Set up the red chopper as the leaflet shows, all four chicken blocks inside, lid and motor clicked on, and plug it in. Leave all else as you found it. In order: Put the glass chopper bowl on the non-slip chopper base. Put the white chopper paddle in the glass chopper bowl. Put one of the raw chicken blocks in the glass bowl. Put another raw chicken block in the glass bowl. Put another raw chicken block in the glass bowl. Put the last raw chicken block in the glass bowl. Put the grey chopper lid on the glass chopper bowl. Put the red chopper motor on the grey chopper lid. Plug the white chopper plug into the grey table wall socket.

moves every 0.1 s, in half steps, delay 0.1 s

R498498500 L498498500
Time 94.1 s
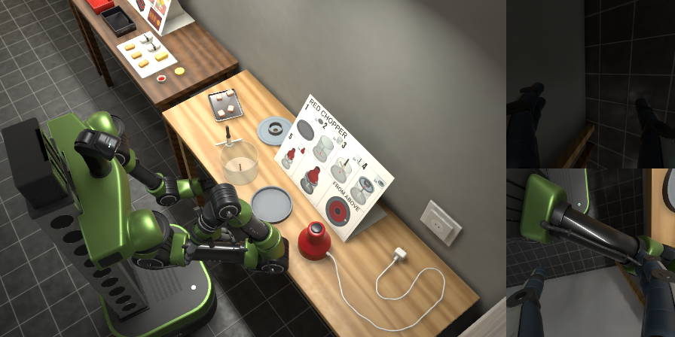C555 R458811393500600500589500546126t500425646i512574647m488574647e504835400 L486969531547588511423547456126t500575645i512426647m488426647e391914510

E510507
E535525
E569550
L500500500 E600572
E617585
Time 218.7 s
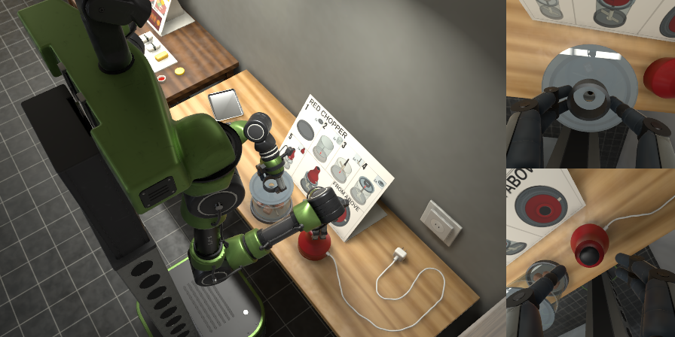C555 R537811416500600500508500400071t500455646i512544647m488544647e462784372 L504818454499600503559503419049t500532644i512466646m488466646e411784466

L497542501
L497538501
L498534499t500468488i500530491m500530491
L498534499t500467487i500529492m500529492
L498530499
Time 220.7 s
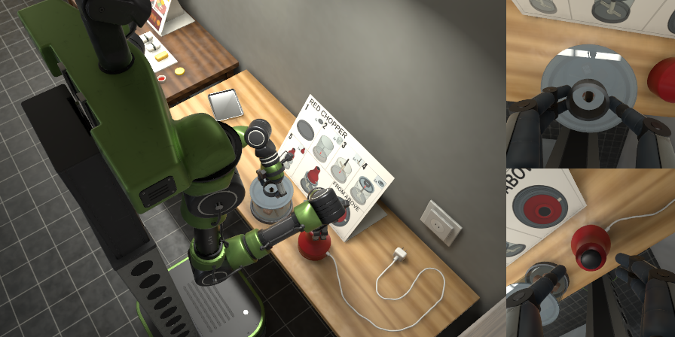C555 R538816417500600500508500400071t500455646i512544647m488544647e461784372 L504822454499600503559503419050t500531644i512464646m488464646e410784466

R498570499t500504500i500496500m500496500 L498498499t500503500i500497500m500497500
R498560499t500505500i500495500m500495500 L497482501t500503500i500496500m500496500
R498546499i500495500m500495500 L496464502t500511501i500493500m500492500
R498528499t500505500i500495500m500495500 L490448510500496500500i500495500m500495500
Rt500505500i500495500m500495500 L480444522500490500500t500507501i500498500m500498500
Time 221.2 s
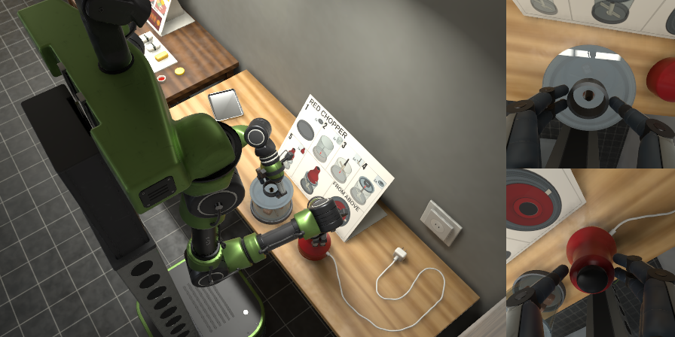C555 R538828417500600500508500400062t500460646i512539647m488539647e459783371 L504819454499600502559503419065t500540644i512458646m488457646e411785466

Rt500505500i500495500m500495500 L459450552500484500500m500501500
Rt500505500i500495500m500495500 L437462580499480502500
R497500501t500505500i500495500m500495500 L420474605499480502500
Rt500505500i500499500m500495500 L412484617500480500500
Rt500513497i500490498m500491498 L407492623500480500500
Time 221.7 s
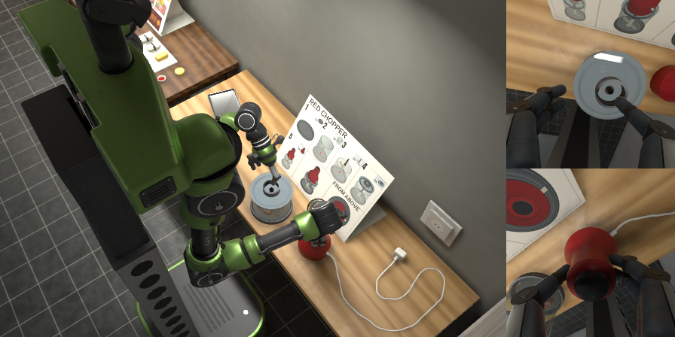C555 R538829417500600500508500400051t500466646i512534647m488533647e459783371 L495811467499600501567502426070t500544645i512457646m488457646e402784465

Rt500525492i500480495m500480495 L406498625502478501500
Rt500535485i500471491m500471491 L406500625502478501500
R498496499t500533486 L408502626502474501500
R498480499t500534486i500470491m500470491 L409500624502470501500
R497458501 L412498619503468502500
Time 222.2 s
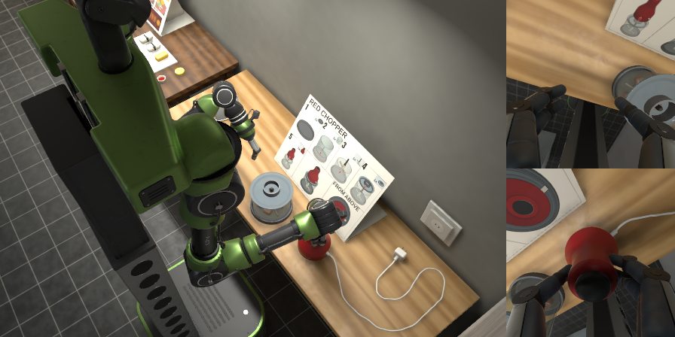C555 R538829417500600500508500400047t500469645i512533646m488533646e459783371 L477811491499600501578501437070t500544645i512457646m488457646e396783457

R493424507 L424496603503470502500
R487398515 L438496579503476502500
R475378529 L459496549
R465380539 L477498526
R463398540 L490498510
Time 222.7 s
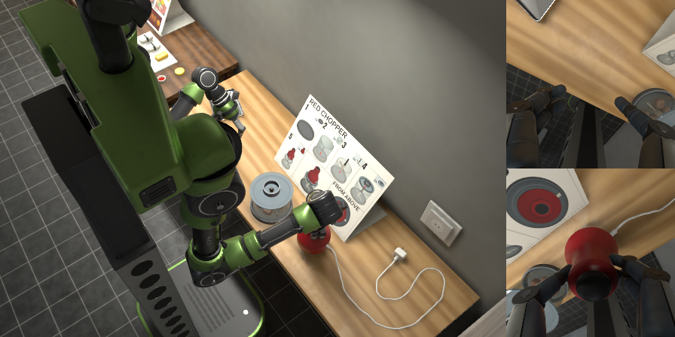C555 R536814419500600500508500400047t500469645i512533646m488533647e462784371 L465810508498600501587502451070t500544645i512457646m488457646e399783454

R465426537
R476454525
hold
hold
hold
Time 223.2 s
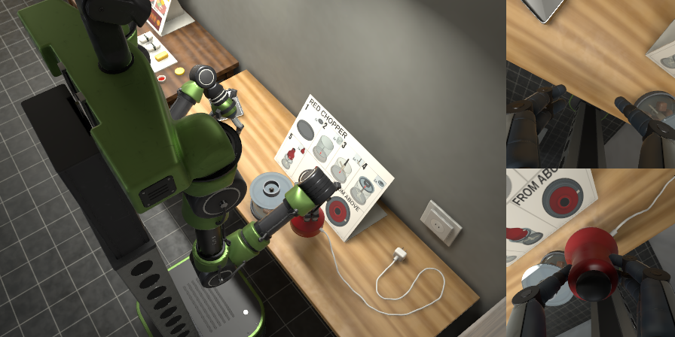C555 R531803425500600500508500400046t500469645i512533646m488533647e464784371 L465810509498600502587503451070t500544645i512457646m488457646e399783454

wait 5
R497494498
hold
hold
hold
hold
R489482509
R478470521
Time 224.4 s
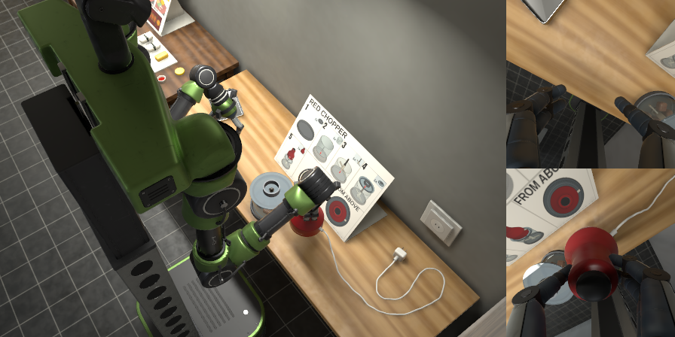C555 R531802425500600500508500400047t500469645i512533646m488533647e464784371 L465810509498600502587503451070t500544645i512457646m488457646e399783454

R459450542
R440440558
R423442576
R412452588
R406472598500500500500
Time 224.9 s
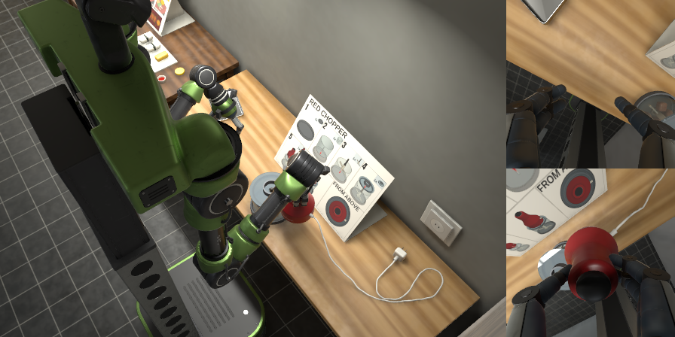C555 R520793437500600499508499400046t500469645i512533646m488533647e467784371 L465810509498600502587503451070t500544645i512457646m488457646e399783454

R406488600500500500500
R413508593
R427522581
R450532555
R470538533
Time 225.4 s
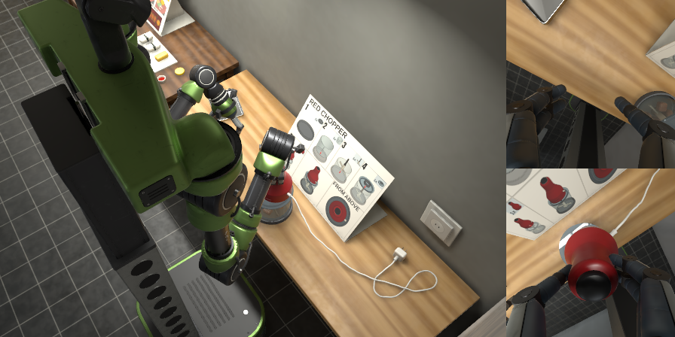C555 R505795454500600499508499400046t500469645i512533646m488533647e471784373 L465810509498600502587503451070t500544645i512457646m488457646e399783454

R486540513
R495540504500500500500
R498536499
R498534496
R497530498
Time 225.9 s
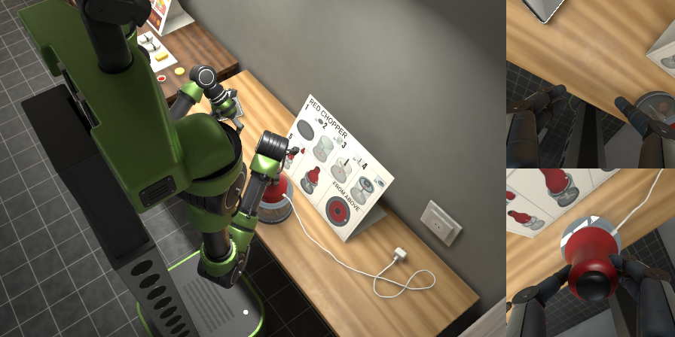C555 R503802456500600499508499400046t500470645i512534646m488533646e469784370 L465810509498600502587503451070t500544645i512457646m488457646e399783454

R498538496t500532487m500470490
R498538496499500502500t500533486m500471491
R499534497
R499524497
R498512496
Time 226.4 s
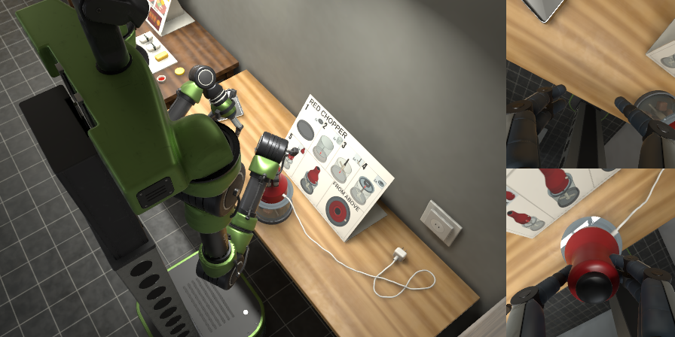C555 R503803456501600499508499400046t500470643i512534646m488533645e469784370 L464810509498600502587503451070t500544645i512457646m488457646e399783454

R498500496
R498492496
R498490496
hold
hold
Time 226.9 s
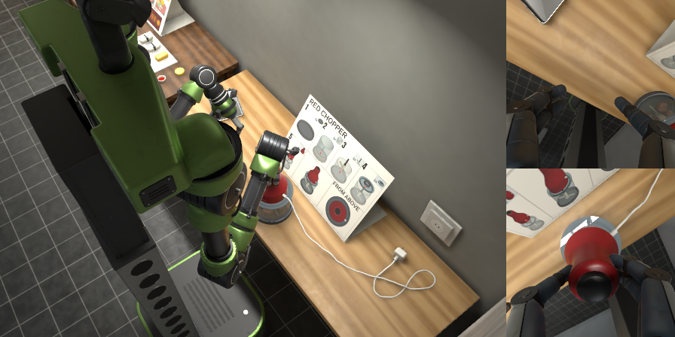C555 R503802456500600498508498400046t500470644i512534646m488533646e470785370 L465810509498600501587503451070t500544645i512457646m488457646e399783454

hold
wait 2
R498496499t500526492i500477495m500478495
Rt500509498i500492499m500492499
Rt500499500i500501500m500501500
R498492499t500498500i500502500m500502500
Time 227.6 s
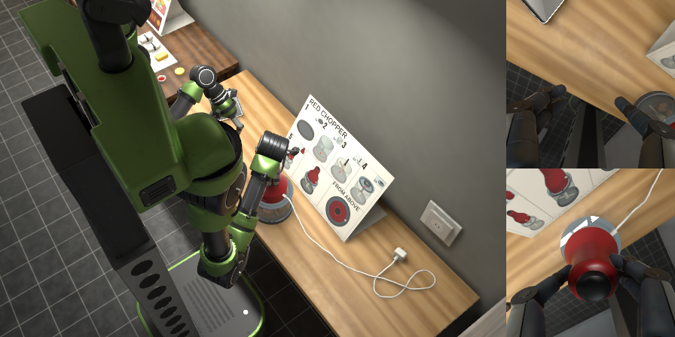C555 R503802456500600499508499400049t500468644i512535646m488534646e469784370 L465810509498600502587503451070t500544645i512457646m488457646e399783454

R498478499t500498500i500503500m500503500
R498458499t500497500i500504500m500504500
R498432499t500490500i500508500m500508500
R499414497t500499501i500497500m500498500
R509416494503496495500t500508500i500493500m500493500
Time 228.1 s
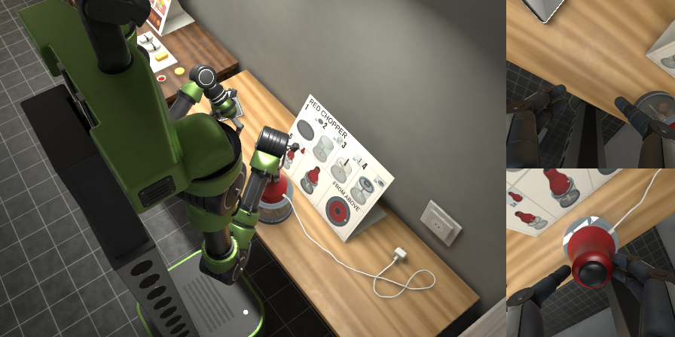C555 R503793456500600499508499400062t500461645i512540647m488540646e472784374 L464810509498600502587503451070t500544645i512457646m488457646e399783454

R525434488508490491500t500503501i500497500m500497500
R556464476513484485500t500506500i500495500m500495500
R589490462518482478500t500498501i500499500m500499500
R612514451519480472500
R623530442519480469500
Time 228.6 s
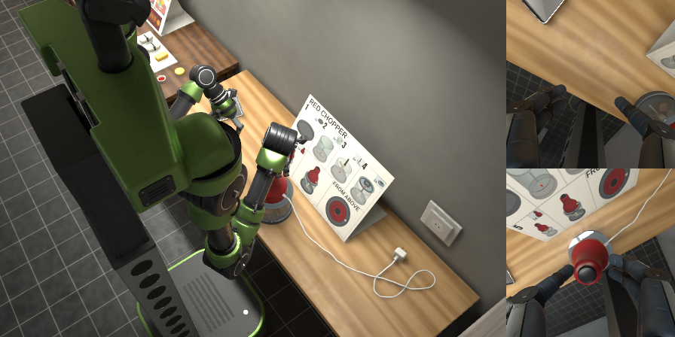C555 R515786452510599508518506402050t500466646i512534647m488534647e472785375 L464810509498600502587503451070t500544645i512457646m488457646e399783454

R625542439518480466500t500499500
R623550435520480465500
R621556431521480463500
R616560427519480462500
R614562423520482460500
